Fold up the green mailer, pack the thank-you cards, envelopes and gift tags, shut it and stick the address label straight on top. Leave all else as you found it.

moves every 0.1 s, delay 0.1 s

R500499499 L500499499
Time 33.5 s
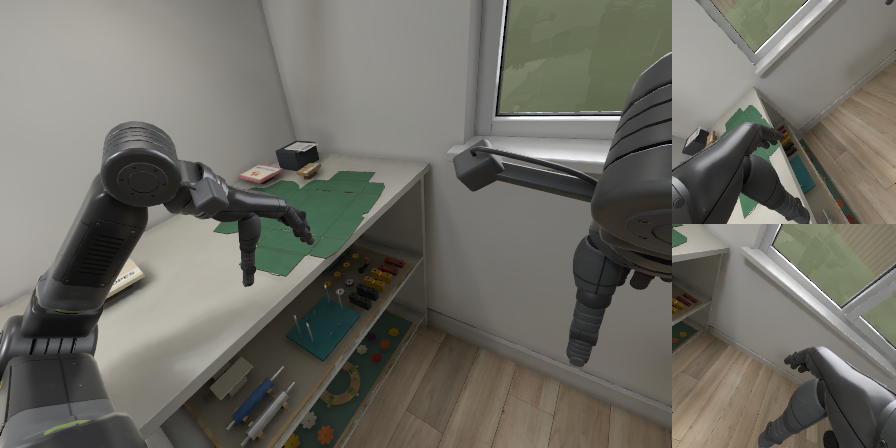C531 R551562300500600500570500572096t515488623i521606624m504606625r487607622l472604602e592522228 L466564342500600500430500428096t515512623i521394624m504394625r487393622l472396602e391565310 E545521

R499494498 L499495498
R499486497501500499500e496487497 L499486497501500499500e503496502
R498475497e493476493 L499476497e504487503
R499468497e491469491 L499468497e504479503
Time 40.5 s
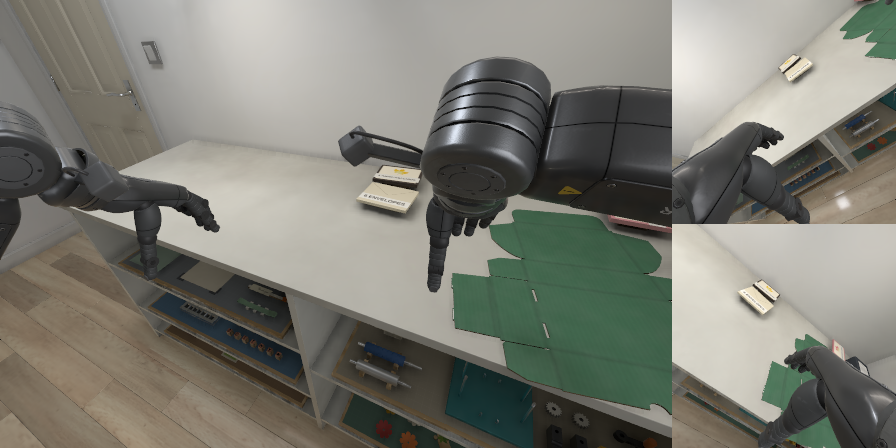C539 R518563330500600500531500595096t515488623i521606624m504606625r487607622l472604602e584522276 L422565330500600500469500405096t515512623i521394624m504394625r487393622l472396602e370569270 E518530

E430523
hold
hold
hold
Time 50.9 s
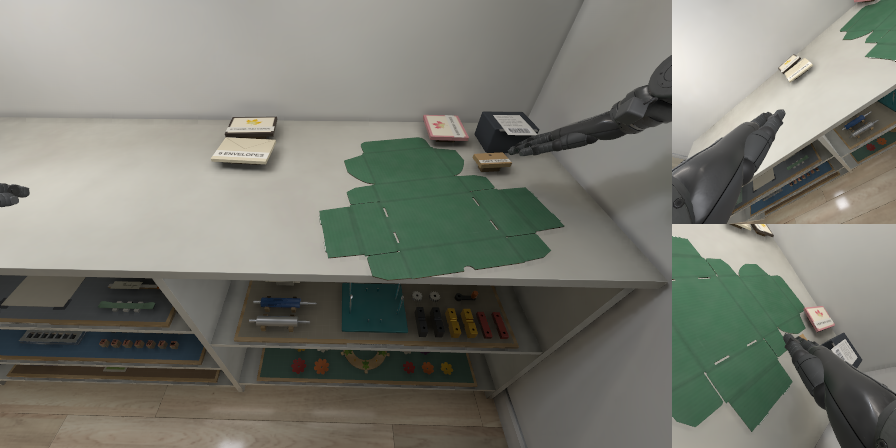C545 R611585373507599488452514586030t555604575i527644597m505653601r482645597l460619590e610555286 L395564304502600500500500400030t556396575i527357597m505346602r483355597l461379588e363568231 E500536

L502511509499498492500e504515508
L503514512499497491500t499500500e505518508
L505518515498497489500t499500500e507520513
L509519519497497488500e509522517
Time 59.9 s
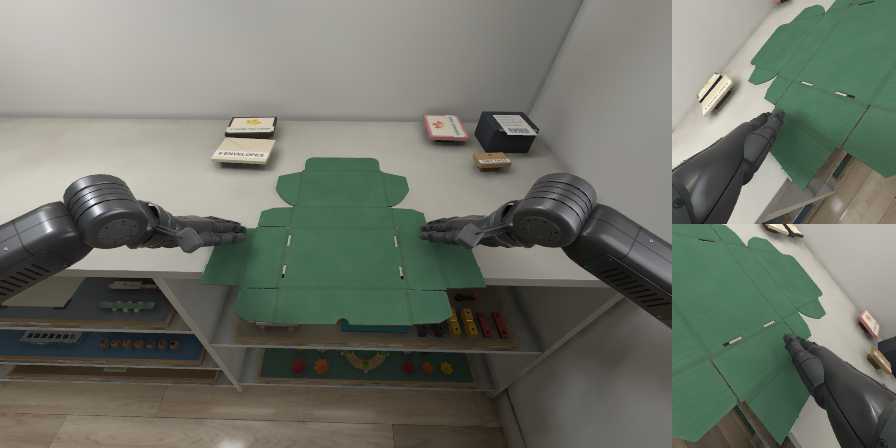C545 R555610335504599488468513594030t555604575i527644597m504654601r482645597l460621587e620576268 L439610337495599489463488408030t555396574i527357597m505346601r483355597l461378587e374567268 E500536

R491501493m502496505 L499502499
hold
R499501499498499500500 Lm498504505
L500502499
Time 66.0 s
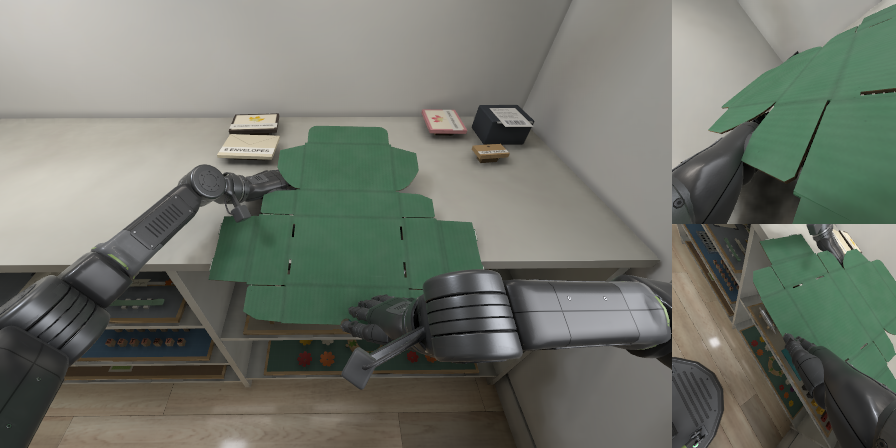C545 R520611293511597476460526588029t555604575i527644597m504652603r482645597l460622587e602575288 L471621390529593524428537441028t556396574i527357597m504350606r483355597l461379588e411583294 E500536

Rm500499501
hold
Rm500499500 Lt501501500
R501500500m500500499 L501499499t500501500
Rm500501498 Lt499500500
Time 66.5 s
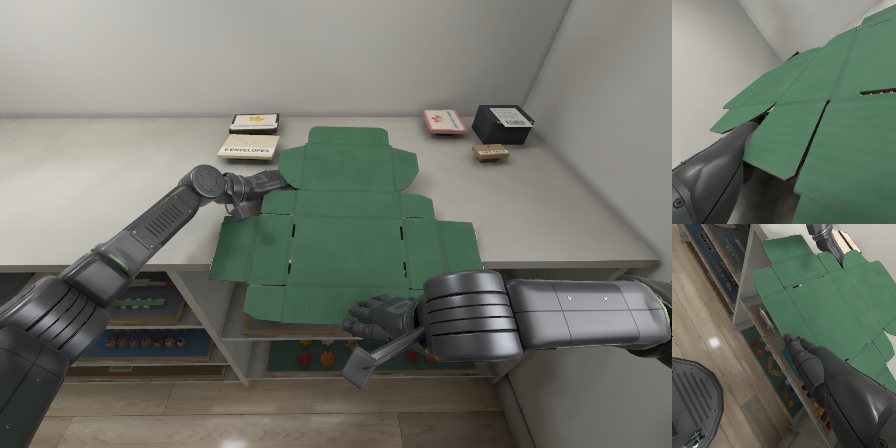C545 R520611293511597477460526588029t555604575i527644597m504652604r482645597l460622587e602575288 L470621390529593524429538441028t556396574i527357597m504350606r483355597l461379588e411583294 E500536

hold
Rm500502498 Lt498499500
Lt501500500l500501501
Rm499500500 Lt501500500l499498497
R500496499m499500500
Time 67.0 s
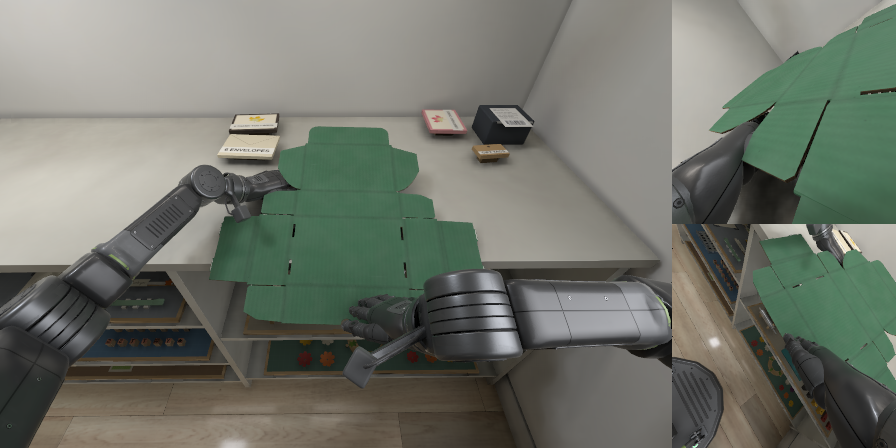C545 R520611293511597476460526588030t555604575i527644597m505654601r482645597l460622586e602575287 L471621390529593524429538441028t555396574i527357597m504350606r483355597l461380589e411583294 E500536

R500490499
R500485500l500501498
R499482500501500500500m501500500l499502497
R496483507505500502500m501500501 Ll500498497
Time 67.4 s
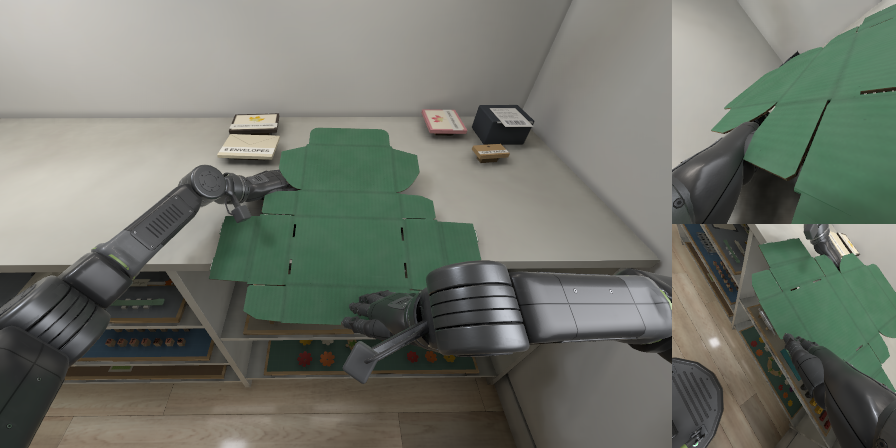C545 R520607293511597477460526588030t555604575i527644597m504654601r482645597l461622587e602573288 L471621390529593524429538441028t556396574i527357597m504350606r483355597l460379588e411583294 E500536

R491485518511501505500
R486490530515502507500
R483498537516502507500m500501499
R480505540516502507500m500501498
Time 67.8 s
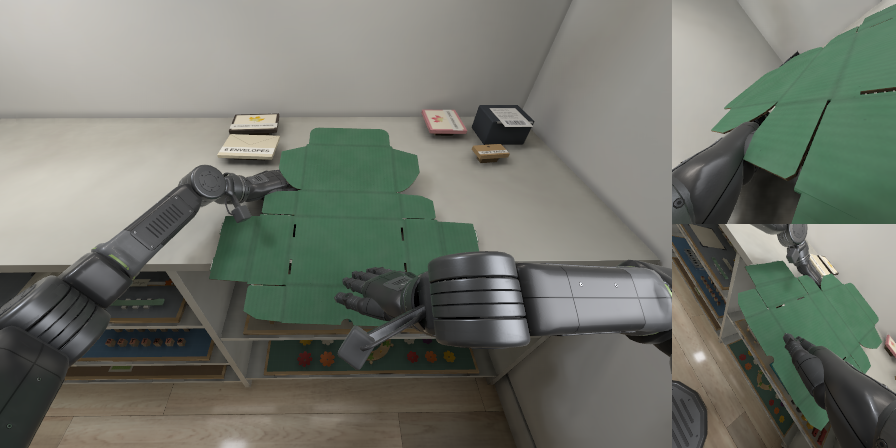C545 R516603302504599490460511591030t555604575i527644597m505654602r482645597l460622587e601571290 L471621390529593524429538441028t556396574i527357597m504350606r483355597l461380588e411583294 E500536

R479510541516502507500
R478512542515502507500e491513501
R480513542514502506500m500501498l500502497e491512501 L500498499
R485515539511501505500m500501498e493511500
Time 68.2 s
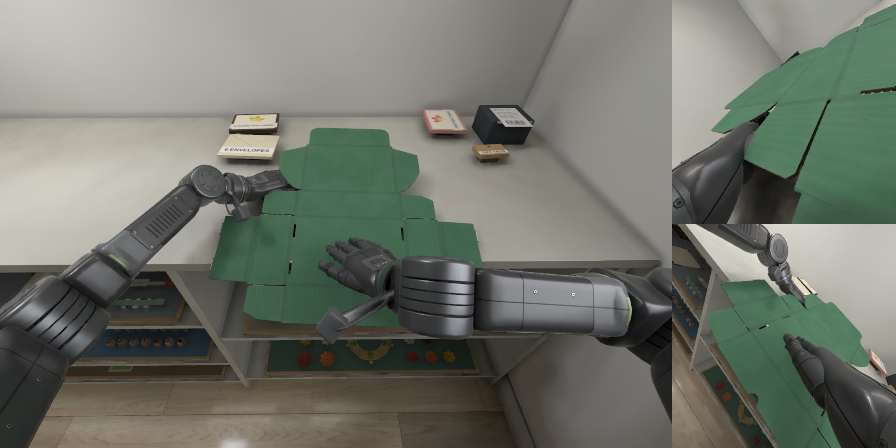C545 R508607319496599510463489592029t555604575i527644597m505652604r482645597l460622587e598576290 L471621390529593524429537441028t556396574i527357597m504350606r483355597l461380589e411583294 E500536

R492518532m500502497
R498519522
R501517510501501500500m500503496
R501517502m500502497
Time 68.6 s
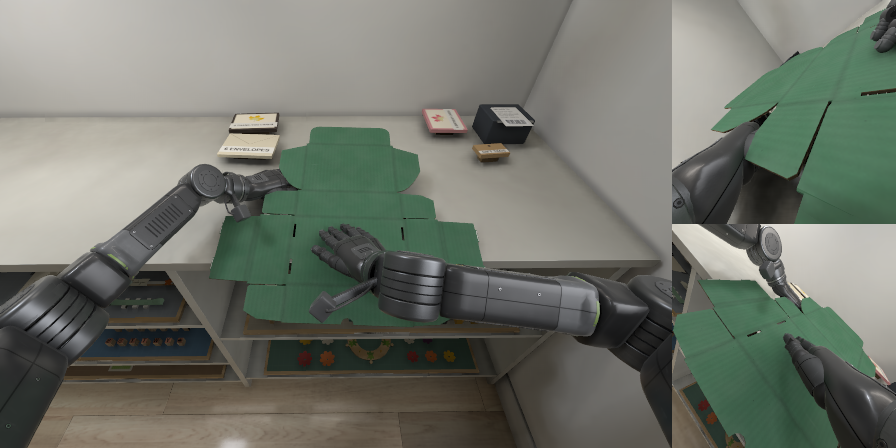C545 R505614330493598518464481591029t555604575i527644597m505652605r482645597l460622587e596580289 L471621390529593524429537441028t556396574i527357597m504350606r483355597l461380589e411583293 E500536

R501518499m499502497
R501519499m499501498
R501521499m499500499
R501519499497500499500m499496503
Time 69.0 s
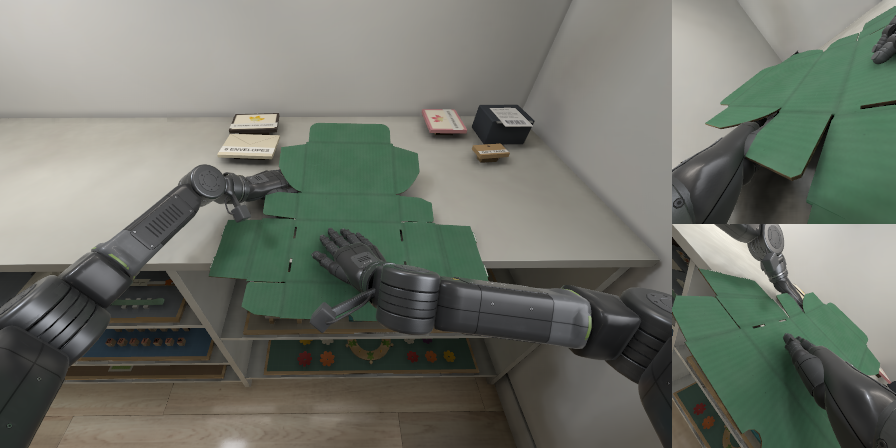C545 R504619331492597521464477591032t555604575i527645596m504656599r482646596l460622587e596584288 L471621390529593523428537441028t555396574i527357597m504350606r483355597l461380589e411583294 E500536

Ri500497503m499496504
Ri500497503m500495504
Ri501497502r501498503
Ri501498502m500495503
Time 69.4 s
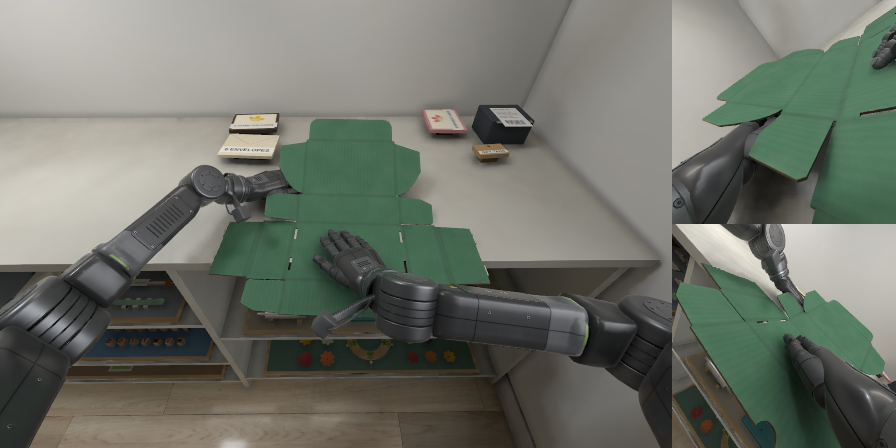C545 R504620331492597523464476590033t555604575i526646594m504657597r482647594l460622587e596585287 L471621390529593524429538441028t555396574i527357597m504350606r483355597l461380589e411583294 E500536

Ri501497503m500497502r501496505 L501496499500501500500
Ri501498503m500495504 L506492496498506501500
Ri501497503m500495506l500501498 L511487493496512502500
Ri501497504m500494507r501495506 L512482491495515502500
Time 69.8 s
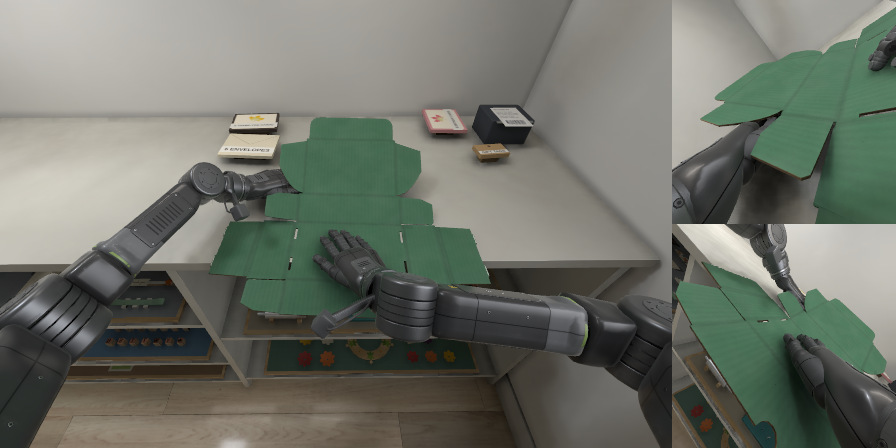C545 R505620331492597522465476591033t555604575i526646593m504657595r481648594l460622587e596585287 L472619389530593520424536445028t555396574i527357597m504350606r483355597l461380589e413582295 E500536

Ri501496505m501494508r502494507 L510479490494516503500
Rm501494508r503494508l499502497 L506478488493515504500
Ri502495506m502493509r503493508l499502496 L504477487493514505500
Ri502495506m502493509r503492508l499502496 L502478485493513505500t503501500
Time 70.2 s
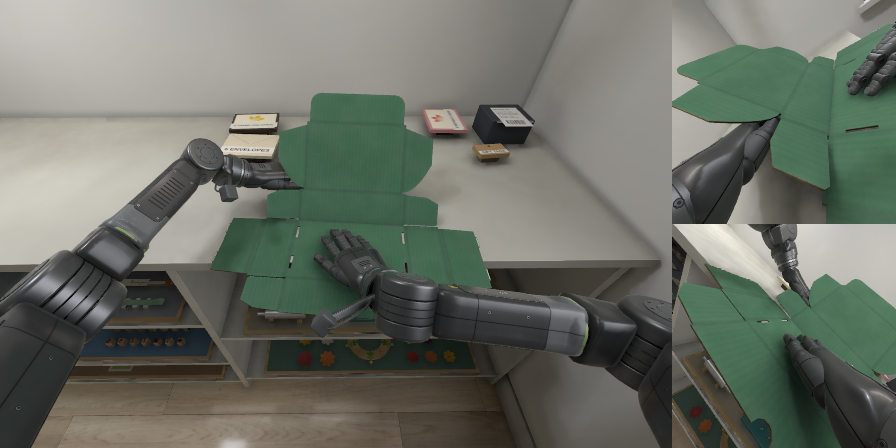C545 R505620332492597523465476591032t555604575i526646594m503656597r481647595l460621587e596585287 L474613385530595508415530457028t554396575i527357597m504350606r483355597l461380589e417577299 E500536

Ri501494507m502493509l500502497 L501479484493513505500
Ri501494507m501493509r502493507l501500500 L500483482493513505500
Ri501494507 L500485481493513506500t503501499
Rm501493509r502493508l500499500 L499489480493512506500
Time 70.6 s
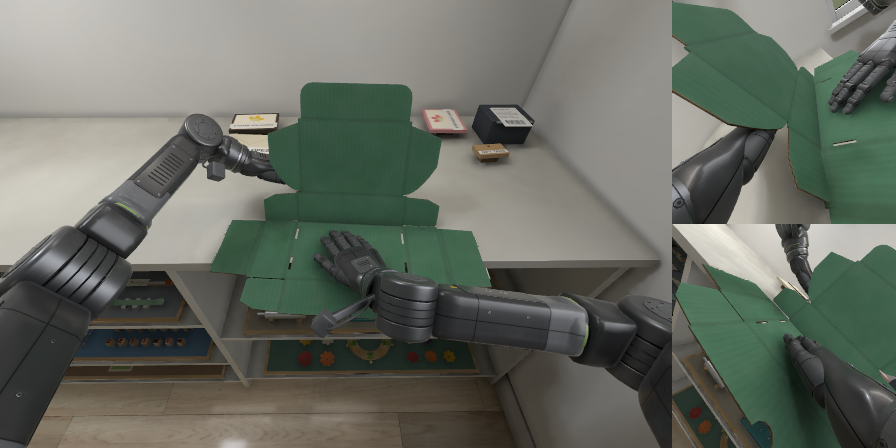C545 R505620332491597523465475590031t555604575i527644596m504655599r482645597l461620589e596585287 L474606378523597493406520472028t555396575i527357597m504350606r483355597l461380589e422568303 E500536

Rm501492509l499503496 L499491479494511505500t503500499
Ri501494506m501491510 L499494478497508503500
Ri501494506m501491510 L499498477e477506491
Rm501491510 L498501475
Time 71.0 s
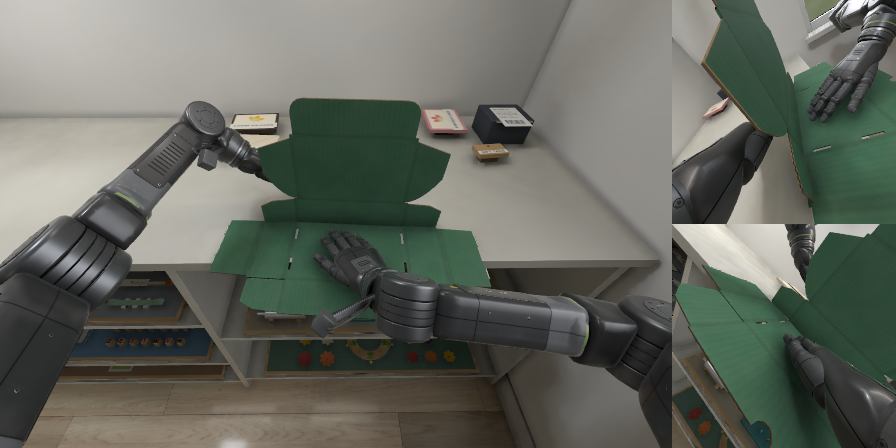C545 R504620332491597524465475590030t555604575i527643597m504655600r482645598l461620588e596585287 L473604371517598486403514481027t554395575i527357597m504350606r483355597l461380589e421567303 E500536

Rm501491510 L498503475
Rr502494506 L499506476
L499508478
Rm501490510r502495506 L499511479
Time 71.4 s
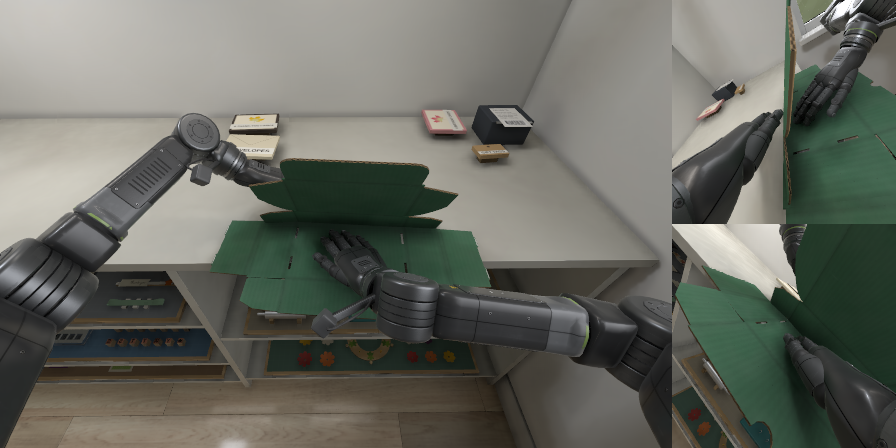C545 R505620332491597524465475590030t555604575i527643597m504654601r482644598l461621588e596585287 L473606361517598486403514481027t554395574i527357597m504350606r483355597l461380589e409572298 E500536

Ri500496505 L499512481t505502500
Rm501491509 L499509487
Rm501490510r502494506 Lt505503501
Ri500496504r502493507 Lt506504501
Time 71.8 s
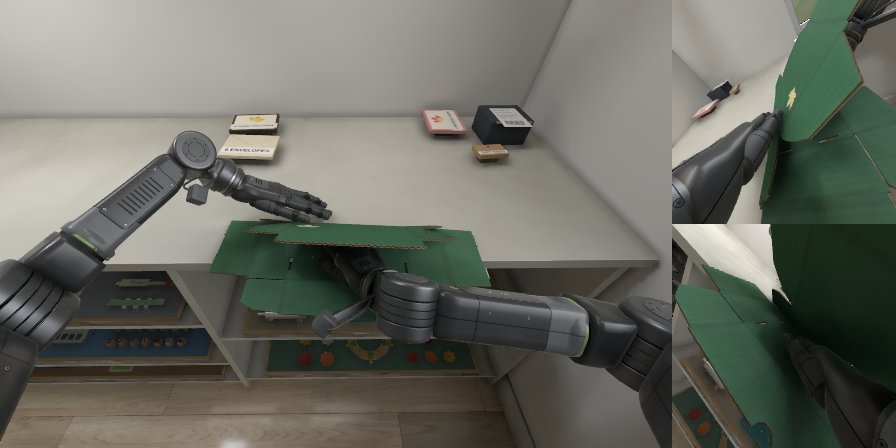C545 R505620332491597524465474590030t555604575i527643598m504654601r482644599l461621588e596585287 L472609357518597486403515480026t553394573i527357597m504350606r483355597l461380588e405575294 E500536

Ri500495505r502494506
Ri500496504r502496504 Lt504503502
Rm501490510 L500497505t505503502
Ri500497503 L501490516t506504503
